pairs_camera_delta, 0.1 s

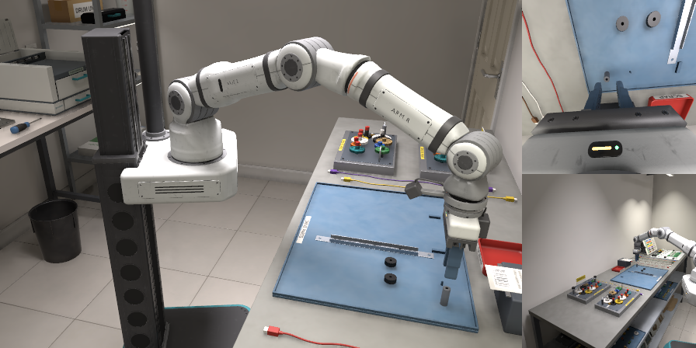R 352 172 876, 0 90 43, 28 -41 87, 27. Base. Camera 615, 0 -91 -42

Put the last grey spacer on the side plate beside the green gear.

position x=+0 y=+10 z=-1 rotation rx=-0.3 ry=+0.1 rz=-0.1 | base forward=+0 left=+0 turn_left=+0.0
